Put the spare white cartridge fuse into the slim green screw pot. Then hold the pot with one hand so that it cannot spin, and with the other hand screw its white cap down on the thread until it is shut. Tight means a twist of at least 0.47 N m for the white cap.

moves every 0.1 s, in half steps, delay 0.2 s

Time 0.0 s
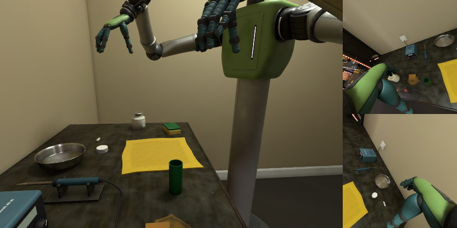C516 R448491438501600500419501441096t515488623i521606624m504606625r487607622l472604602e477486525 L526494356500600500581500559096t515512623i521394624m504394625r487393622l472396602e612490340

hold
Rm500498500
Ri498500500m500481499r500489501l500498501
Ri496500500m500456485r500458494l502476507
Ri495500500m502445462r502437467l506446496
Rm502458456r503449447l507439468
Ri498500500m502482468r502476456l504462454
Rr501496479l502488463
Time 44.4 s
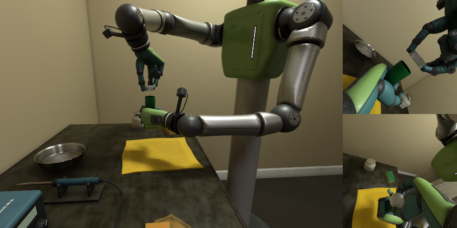C516 R480523414500600500547500588034t516520624i525569625m507568625r490543556l478542551e492460468 L478545427478500598598500522000t505476622i519468577m505468574r490472570l480468561e595547399

R503504496
R504508495
R506510494
R504508495
R504508495
R504508495e501514497
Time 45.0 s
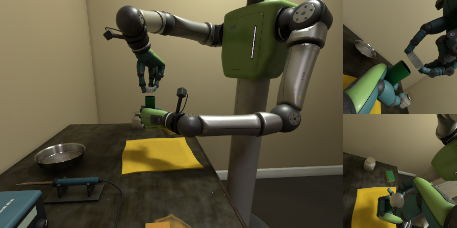C516 R481524413500600500547500588034t516520624i525569625m507568625r490543556l478542551e492461467 L478545427478500598598500522000t505476622i519468577m505468574r490472570l480468561e595547399

R504510495
R504510495
R505508497
R503510498
R500512500
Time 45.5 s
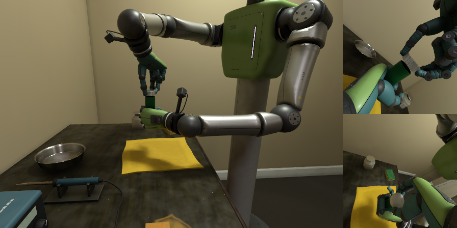C516 R482526412500600500547500588034t516520624i525569625m507568625r490543556l478542551e493464466 L478545427478500598598500522000t505476622i519468577m505468574r490472570l480468561e595547399

R500512500e498514501
R500510500
R500510500
R500510500
R500512500
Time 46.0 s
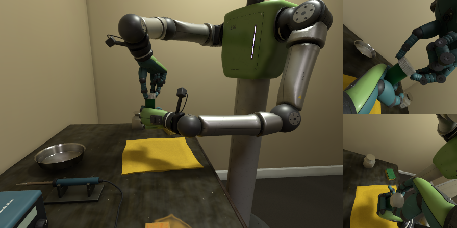C516 R483529411500600500547500588034t516520624i525569625m507568625r490543556l478542551e493466466 L478545427478500598598500522000t505476622i519468577m505468574r490472570l480468561e595547399

R500512500e500516500 Lt499499500
R500500500e500500500 L500500500i500500499
hold
Lt497499499
Lt496499499
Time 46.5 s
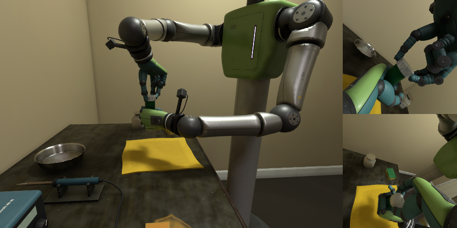C516 R483531411500600500547500588034t515520624i525569625m507568625r490543556l478542551e493467466 L478546427478499598598500522000t504476622i519468577m505468574r490472570l480468561e595547399

Lt496498498
hold
Lt497501499i500498498m500497498r500497498l501498499
Lt497491500i500498497m500498496r502498496l501498497
Lt498491500l502498497
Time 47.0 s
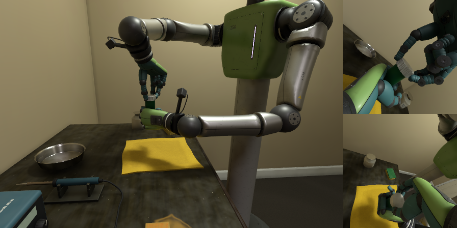C516 R483531411500600500547500588034t515520624i525569625m507568625r490543556l478542551e493467466 L478546427478500598598500522000t500474620i519468576m505468574r490472570l480468561e595547399

Ll502498496
Lt500490498r500498496l501498496
Lt498488496
Lt498490496l500498497
Lt499495498l499498498
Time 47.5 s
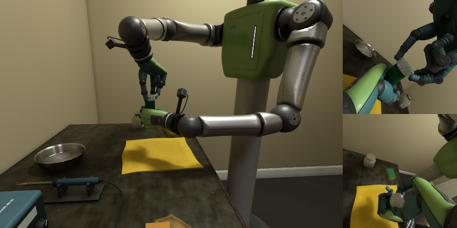C516 R483531411500600500547500588034t515520624i525569625m507568625r490543556l478542551e493467466 L478546427478500598598500522000t497464619i519467575m505467574r492472569l480465556e595547399

hold
Ll499498500
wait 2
R500500500500510500500
R500502500500544500500t505536488m499483494 Ll501501500
R498504501498578501500
R498502501498592501500
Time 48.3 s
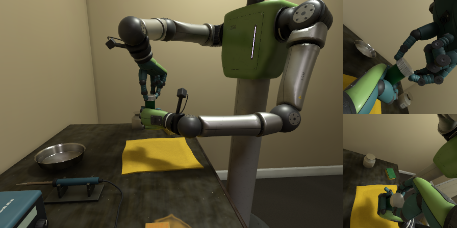C516 R483531411500600500550500587034t515520624i525569625m507568625r490543556l478542551e493468466 L478546427478500598598500522000t494460617i519467575m505467574r492471569l479462554e595547399

R498502501500594500500
R498502501499598498500
R499502503497596499500
R497502504498596501500
R499502503500598500500
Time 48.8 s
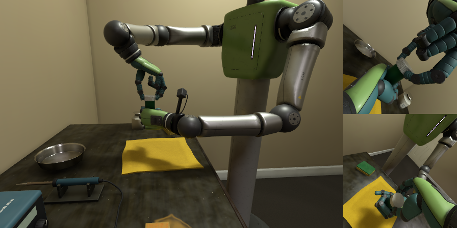C516 R483531411500600500597500524034t515520624i525569625m506568625r490543556l478542551e485473479 L478546427478500598598500522000t494460617i519467575m505467574r492471569l479463554e595547399

R499504503500596500500
R499504503500598500500
R499504503498596501500
R499504503498598501500
R502502503500596500500
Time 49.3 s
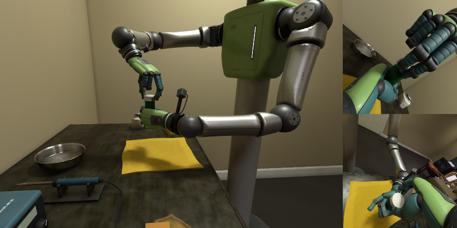C516 R482531411500600501580501440034t515520624i524569625m506569625r490543556l478542551e476475504 L478546427478500598598500522000t494460617i519467575m505467574r492471569l479463554e595547399

R502502503500594500500
R502504503497588504500
R504504503498588505500
R504504500499598498500
R505504497498602497500
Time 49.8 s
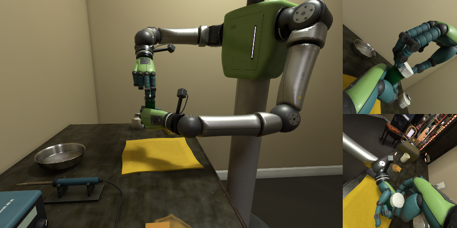C516 R482531411499600501505501400034t515520624i525569625m506569625r490543556l478542551e474466518 L478546427478499598598500522000t494460617i519467575m505467574r492471569l479463554e596547399

R503504498499600498500
R504504500500598500500
R504504500500596500500
R506504499500596500500 Ll499499501
R505502497500592500500
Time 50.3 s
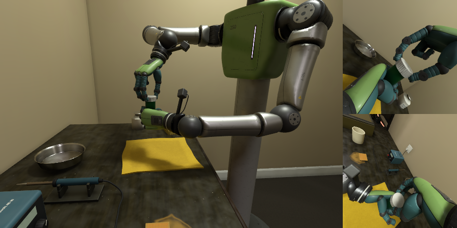C516 R482531411501600499424500435034t515520624i525569625m506569625r490543556l478542551e475467509 L478546427477499597597500523000t494461617i519467575m505467574r492471569l479463554e596547399

R503504498500576500500
R503504498500562500500
R503502498500554500500 Ll501500499
R503502498500554500500
R502502499500554500500
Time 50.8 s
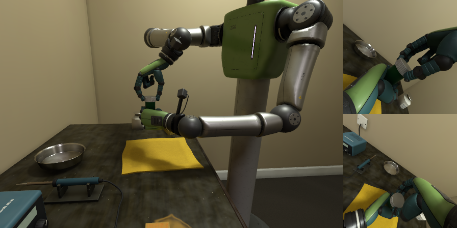C516 R482532411500600498400500505034t515520624i525569625m506569625r490543556l478542551e479473492 L478546426477499597597500523000t494461617i519467575m505467574r492471569l478462555e596547399

R503504501502552499500t510535488m499481492
R504504500502538499500
R500500500500496500500t515535488m498480492 L500500500500500500500
hold
Rt516535488
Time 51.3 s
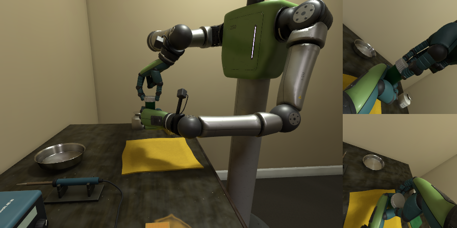C516 R482532411498600499412499548034t508521623i525569625m507570625r490543556l478542551e484478482 L478546427478499598598500522000t494461617i519467575m505468574r492472569l479462554e595547399

hold
hold
R500500500500514500500e503488489
R502500499500526500500t515536488i496481494e507478480
R502500499499532498500e510478476
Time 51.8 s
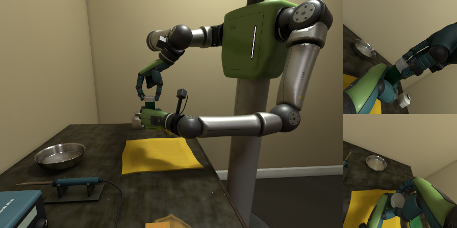C516 R482531411498600498408499540034t511521624i525569625m506570625r490543556l478542551e483477484 L478546427479499598598500521000t494461617i519467575m505468574r492472569l479462554e595546399

R500500500499532498500e510480476
R499500498499532498500t516536487e510480476
R499500498500532500500e511480478
R502500499500524500500t519536487e509486483 Ll500501501
R502500499499518498500e506492490
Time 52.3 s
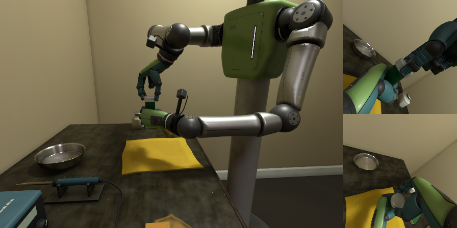C516 R482532411499600498421500561034t510520624i524569625m506570625r490543556l478542551e485471479 L478546426480499598598500520000t494461617i519467575m505468573r492472569l479462554e595546399

R500500500500496500500e499502503 L500500500500500500500l499502501
Rt521537487 Ll499500500
Ll500500499
Ll501499499
hold
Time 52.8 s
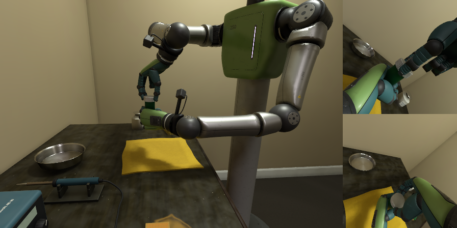C516 R482531411498600499424499565034t512520624i524569625m506569625r490543556l478542551e486469477 L479546426481499598598500519000t494461617i519468575m505468573r492472568l479463555e594546398

Lt501498499i500499499m500499498r500499499
Lt500499500i500499500m500500499l499500500
Lt500501500m500499500r500499500l499500501
Lt499501500i500499501m500498501r500498501
Lt499501500i500498501l499500501
Lt499501500m500497501r499498501l499500501
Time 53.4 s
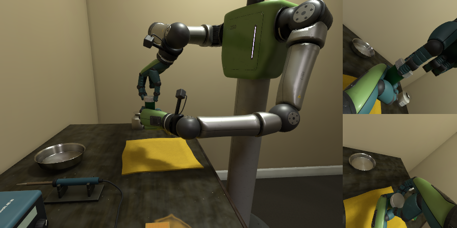C516 R482531411498600499424499565034t513520624i524569625m506569625r490543556l478542551e486469477 L479546426482499598598500518000t494463617i519468575m505469574r492472569l479463554e594546398

Rt512538486m499484493 Lt508514504i502490526m500484527r497484530l501501523
Lt515526506i503466545m500466542r495456548l500484546
Rt504537487i497480493m500487495 Lt522535506i501447543m499445543r499436543l498468551
Rt496535488i498479493m501490497 Lt517537501i500456523m499456524r500449522l494449531
Rt493535489 Lt516536494i501467506m499473509r499475506l495455507
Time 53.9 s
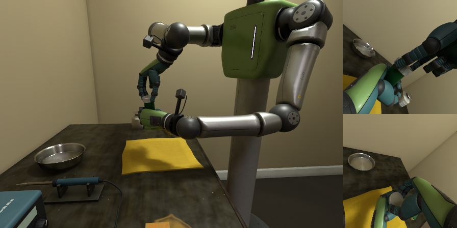C516 R482532411498600499425499566032t529520624i523570625m504564623r490543556l478542551e486469477 L478546426481499598598500519005t501476621i521458603m505455601r489459599l479464579e594546398

Rt492535489 Lt509529491i500477500m500479502r499482502l497471495
Lt505512496m500483501r499488501l499482493
Rt494535488m501488495 Lt495495503i500493499m500487500l499489495
Lt493488505i500496499m500494499r500494499
Lt494490504l499494497
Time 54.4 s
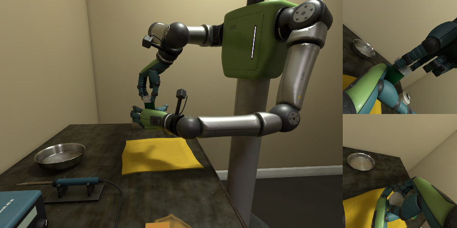C516 R482531411498600499425499566033t524520625i523570625m504566624r490543556l478542551e486470477 L478546426480499598598500520096t523525617i521399625m504400626r488399623l474406607e595546398

Rt497535488
Li500499500m500499500l499496498
hold
Rt498535488
hold
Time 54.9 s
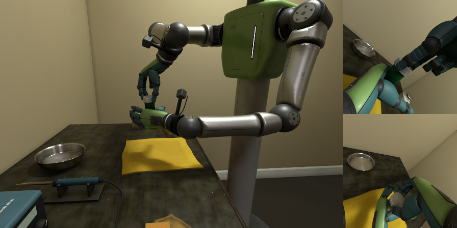C516 R482532411498600499425499566033t520520625i523570625m504567625r490543556l478542551e486470477 L478546426480499598598500520096t516513623i521394624m504394625r488393622l472396603e595546399

hold
hold
Rt499535488i498480494m502484494
hold
R498498505500498500500 L503500485
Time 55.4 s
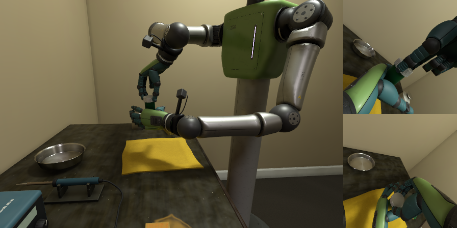C516 R482532411498600499425499566034t517520625i523570625m504568625r490543556l478542551e486470477 L478546426480499598598500520096t516513623i521395625m504393625r488393622l472395602e595546399

R496494518500492500500e489474517 L509498454
R494490526500488500500e485456527 L517494424
R495488528500486500500e486452528 L526492403497498499500
R497492520500486500500t505535489m499482493e490464524 L541488397495494498500
R498496505500484500500e494480515 L560482402491490496500
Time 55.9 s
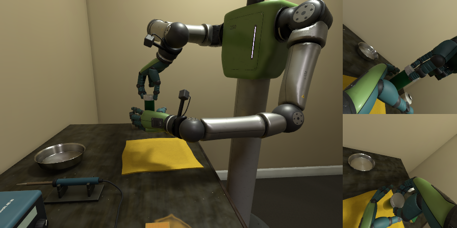C516 R481530414498600499422499562034t512521624i525569625m507569626r490543556l478542551e484465480 L480545417480499598598500520096t516513623i521395625m504393625r488393622l472395602e596545394

R500500484502474499500t506535489e502490499 L576476410487486493500
R504504454502462499500e509494483 L584474417483484491500
R508510427500450500500t506535488e517504468 L587472422483482491500
R510514407500442500500e520516462 L586474425483482491500
R512518397500436500500e522518458 L586474425482482492500
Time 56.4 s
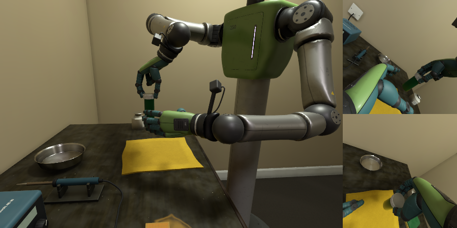C516 R481530412499600499410500543034t513520624i525569625m506569625r490543556l478542551e484459482 L497541391470510595595497531096t516513623i521395625m504393625r488393622l472395602e615542380

R514518394500434500500e524514457 L586474425482482492500
R523524393500432500500e527524458 L588472424482482492500
R537530395500434500500e525558463 L588472424483482491500
R551538398498434501500e528590468 L588472424483482491500
R559544401498434501500t506536488e535602469 L586474425482482492500
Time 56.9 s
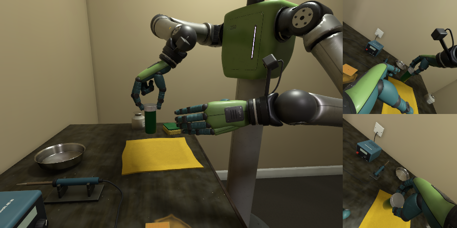C516 R485535385500600500401500486034t514520624i525569625m506569625r490543556l478542551e490464470 L520534370455529585588497548096t516513623i521395625m504393625r488393622l472395602e642532370

R560548407498436501500e546598468 L582474429483484494500
R558554415498440501500e552578466 L578476431484484493500
R546562435498450501500 L566480442487486493500
R527566462498466501500 L548486459491490496500
R509564483498480501500 L528492476494494497500
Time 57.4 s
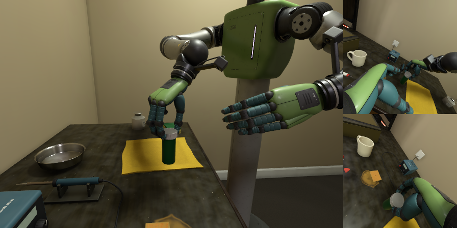C516 R500547360501600500427501432034t517520625i525569625m506568625r490543556l478542551e501487461 L543527350445546570578499562096t516513623i521395625m504393625r488393622l472395602e664517368

R503554494498488501500 L510496490
R502536499500492500500t502536488
hold
R500504500
hold
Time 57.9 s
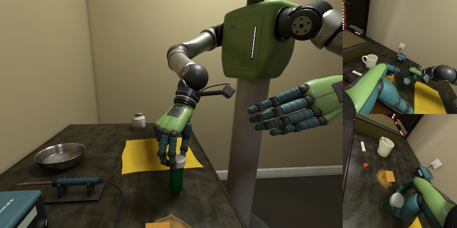C516 R504561354500600500442500419034t517520625i525569625m506568625r490543556l478542551e507495458 L550525343443551564575500566096t516513623i521395625m504393625r488393622l472395602e669514370

hold
hold
R500502500
R498504501
R500508500
R500510500
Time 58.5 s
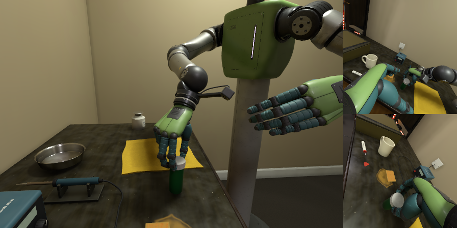C516 R504562354500600500442500419034t516520625i525569625m506568625r490543556l478542551e508495458 L550525344443550565575500566096t516513623i521395625m504393625r488393622l472395602e669514370

R500510500
R500508500
R500508500
R500508500t501536488
R500500500
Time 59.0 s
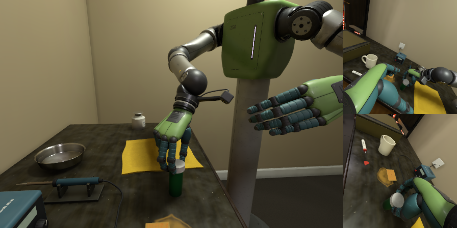C516 R504564354500600500442500419034t516520625i525569625m506568625r490543556l478542551e508496458 L550525344443550565575500566096t516513623i521395625m504393625r488393622l472395602e669514370

hold
hold
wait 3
Rt502531491i497483495m500486494
R501500502t501513498i499493499m500494498
Rt500499500i500501500m500500501
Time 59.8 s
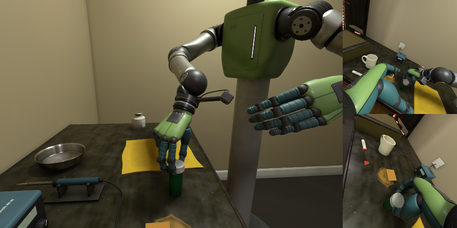C516 R504564354500600500442500419034t515520625i525569625m506568625r490543556l478542551e509497458 L550525344443550565575500566096t516513623i521395625m504393625r488393622l472395602e669514370

Rt500499500i500501500m500501500
Rt500499500i500502500m500502500
Rt500499500i500502500m500502500
Rt500497500i500504500m500505500r500500501
Rt500493499i499509499m500510499r500499502l500500503
Rt500492499i499510499m500512499r500498506l500499504
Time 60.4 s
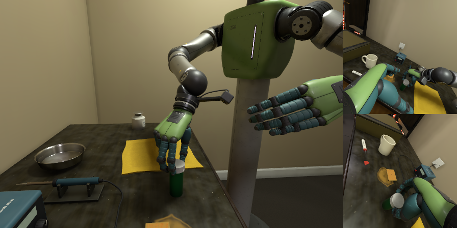C516 R504564354500600500442500419040t515517625i525572626m506571626r490543556l478542551e508497458 L550525344443550565575500566096t516513623i521395625m504393625r488393622l472395602e669514370

Rt500495500i499508500r500499504
Rt500499500m500504500r500499506l501498505
Rr500499505
hold
R500484500l500500502
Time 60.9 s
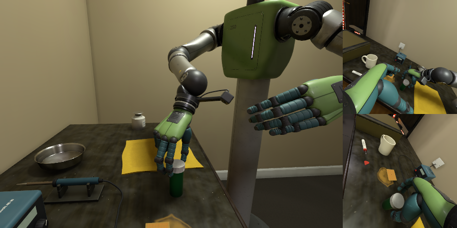C516 R504564354500600500442500419059t515509624i524583625m506583625r490541561l478540556e508497458 L550525344443550565575500566096t516513623i521395625m504393625r488393622l472395602e669514370

R500462500r500500501l500500501
R503436510
R508420523
R515412544e446458539
R521414562e440458549
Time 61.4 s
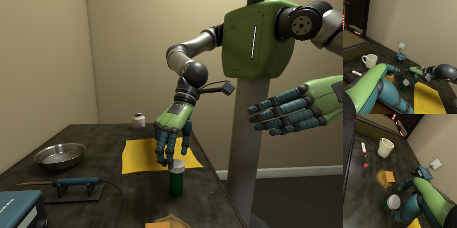C516 R504557355500600500442500419059t515510624i524584625m506584625r490540566l478539559e505493460 L550525343443550565575500566096t516513623i521395625m504393625r488393622l472395602e669514370

R523422570e448464550
R523432565e456468545
R520444553
R514460538
R509478520
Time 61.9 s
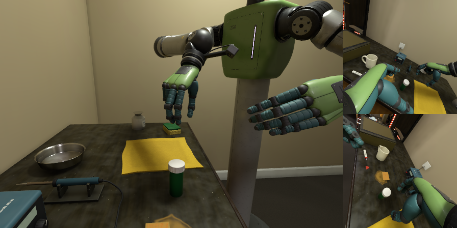C516 R509535370499600499442499419059t515510624i524584625m506584625r490540566l478539559e492484471 L550525344443550565575500566096t516513623i521395625m504393625r488393622l472395602e669515370

R502494508
hold
hold
hold
hold
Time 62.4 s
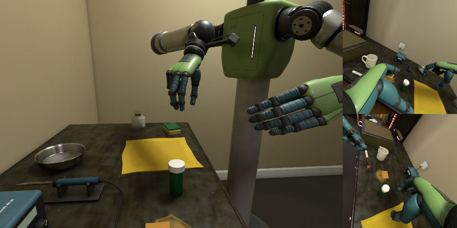C516 R511529376500600500442500419059t515510624i524584625m506584625r490540566l478539559e489481475 L550525344443550565575500566096t516513623i521395625m504393625r488393622l472395602e669515370

hold
hold
hold
hold
hold
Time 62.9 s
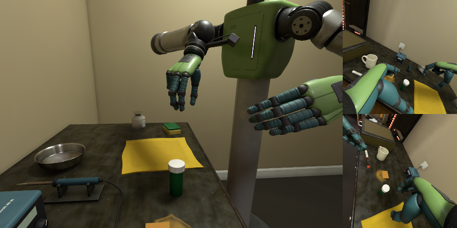C516 R511530376500600500442500419059t515510624i524584625m506584625r490540566l478539559e489481475 L550525344443550565575500566096t516513623i521395625m504393625r488393622l472395602e669514370

hold
